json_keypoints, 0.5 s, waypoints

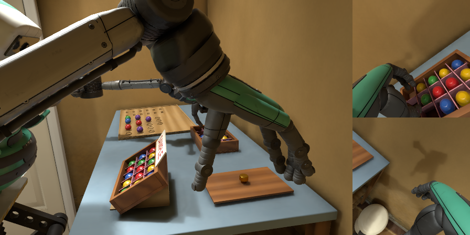R 520 -377 216, 0 0 -100, 100 0 0, 96, tips 15 -12 123, 21 106 124, 4 106 125, -13 107 122, -28 104 102. L 706 275 76, 24 -3 -97, -97 9 -24, 37, tips 15 -21 124, 23 -73 125, 6 -74 126, -10 -42 62, -21 -39 55. Base. Camera 379 -637 377, 21 94 -28, 97 -23 -5
{"right": {"points": [520.1, -377.4, 335.5, 462.0, -377.3, 215.6, 578.0, -377.3, 215.5], "thumb": [15.0, -12.1, 123.1], "index": [21.1, 105.7, 124.2], "middle": [4.0, 106.4, 125.3], "ring": [-12.5, 106.7, 121.6], "little": [-28.1, 104.4, 102.2]}, "left": {"points": [678.0, 278.4, 192.5, 678.6, 277.7, 69.1, 734.0, 272.8, 82.7], "thumb": [14.6, -21.0, 124.5], "index": [23.5, -72.8, 125.4], "middle": [6.1, -73.6, 125.7], "ring": [-9.8, -41.8, 61.7], "little": [-21.4, -39.5, 55.4]}, "base": [0.0, 0.0, 0.000]}

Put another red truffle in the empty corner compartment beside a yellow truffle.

{"right": {"points": [519.5, -376.8, 336.0, 461.5, -376.9, 216.0, 577.5, -376.9, 216.0], "index": [21.1, 105.6, 124.2], "ring": [-12.6, 106.7, 121.6]}, "left": {"points": [543.2, 419.0, 203.8, 543.3, 418.6, 80.4, 599.4, 414.9, 94.0], "thumb": [14.7, -20.5, 124.5], "index": [23.5, -73.0, 125.4], "middle": [6.0, -73.8, 125.7], "ring": [-9.8, -40.7, 65.2], "little": [-21.0, -38.9, 59.1]}, "base": [0.0, -0.1, 0.000]}
